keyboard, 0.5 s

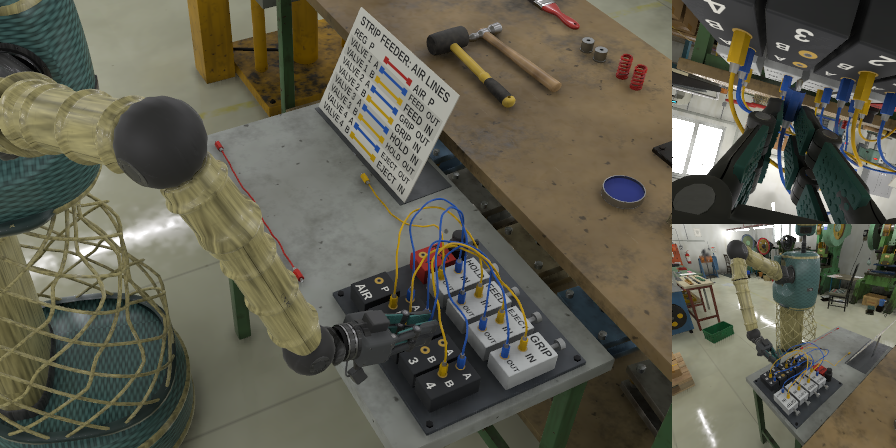R 156 1185 986, 85 30 44, -45 -1 89, 13. Base. Camera 2052, 0 69 73, 100 0 0

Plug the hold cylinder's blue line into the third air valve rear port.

> d29 f13 w15 i1 l1 x13
